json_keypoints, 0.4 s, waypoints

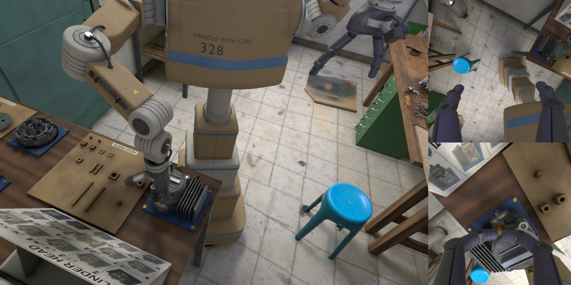R 438 -217 99, 2 3 -100, -89 -45 -3, 4, tips 0 -10 130, 0 10 131. L 345 220 485, 0 0 -100, 0 -100 0, 126, tips 0 75 146, 0 -74 147. Base. Camera 841 -165 790, -66 14 -74, 9 99 10
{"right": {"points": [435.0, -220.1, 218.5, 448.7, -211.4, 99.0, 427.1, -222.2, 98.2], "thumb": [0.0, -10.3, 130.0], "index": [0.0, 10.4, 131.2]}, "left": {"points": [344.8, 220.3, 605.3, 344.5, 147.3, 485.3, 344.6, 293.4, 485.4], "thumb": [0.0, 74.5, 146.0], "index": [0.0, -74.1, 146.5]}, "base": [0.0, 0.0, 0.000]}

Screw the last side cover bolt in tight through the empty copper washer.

{"right": {"points": [434.5, -217.3, 218.1, 448.0, -221.3, 98.5, 429.7, -213.3, 97.8], "thumb": [0.0, 0.4, 122.9], "index": [0.0, -7.8, 119.2]}, "left": {"points": [345.3, 220.5, 605.2, 344.8, 147.6, 485.0, 344.9, 293.7, 485.3]}}
